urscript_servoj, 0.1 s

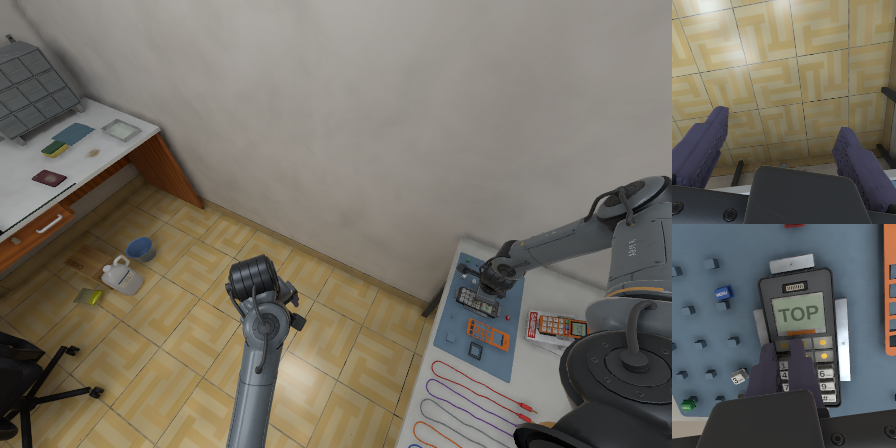R joints 43 83 -118 87 -20 -14 -106, 140 -633 832, -5 -21 -98, -35 92 -17, 12. L joints 28 -13 -46 85 28 -115 21, 456 -81 1074, 0 0 -100, 0 -100 0, 94. Torso joints 605. Base. Camera 213 -49 1728, 43 -39 -82, -68 -74 0
servoj([0.7584, 1.4449, -2.0520, 1.5195, -0.3516, -0.2441, -1.8431]) # right
rq_move(222) # right
servoj([0.4846, -0.2185, -0.7949, 1.4770, 0.4802, -2.0139, 0.3591]) # left
rq_move(0) # left
set_torso([0.605])
set_base([0.000, 0.000, 0.0000])

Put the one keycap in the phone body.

servoj([0.7582, 1.4463, -2.0509, 1.5214, -0.3462, -0.2396, -1.8442]) # right
rq_move(181) # right
set_base([0.000, 0.000, 0.0001])
